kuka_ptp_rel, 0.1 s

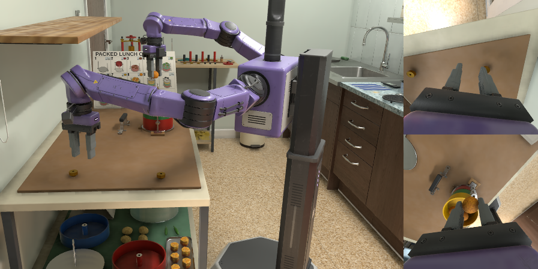R joints 122 4 71 57 87 116 26, 558 0 229, 0 0 -100, -26 -96 0, 35. L joints 130 87 59 79 -48 -122 -48, 431 618 107, 0 0 -100, 99 16 0, 40. Torso joints 655. Base. Camera -304 1433 536, 38 -86 -33, -91 -41 2

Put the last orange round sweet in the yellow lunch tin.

R: PTP_REL {A1 -2.05, A2 -0.30, A3 0.54, A4 1.79, A5 -0.29, A6 -2.83, A7 3.41}
R: GRIP(34.1)
L: PTP_REL {A1 0.00, A2 -0.06, A3 0.00, A4 0.06, A5 0.03, A6 -0.03, A7 0.13}
